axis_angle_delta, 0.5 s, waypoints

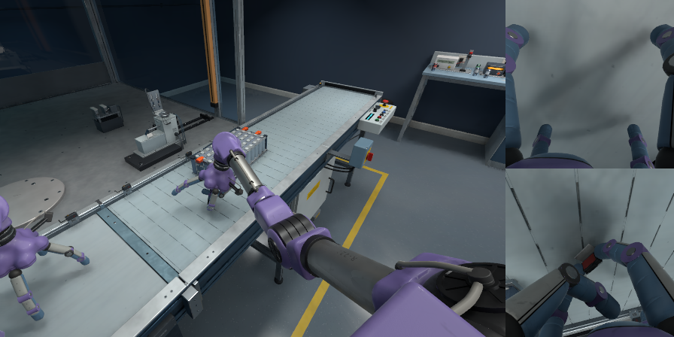R 771 -287 34, 15 27 -95, 46 83 31, 87, tips 0 34 121, 22 0 181, 0 140 160, -22 0 181. L 736 258 42, 0 0 -100, 0 -100 0, 195, tips 0 110 179, 110 0 179, 0 -110 179, -110 0 179. Camera 94 -48 696, 68 -44 -58, -55 -84 0

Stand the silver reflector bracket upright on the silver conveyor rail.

right position: -1.5 -1.9 4.0; gripper: 8.6; index: -1.2 0.0 -0.5; middle: 0.0 0.0 0.0; ring: 1.2 0.0 -0.5
left position: 0.0 0.0 0.0
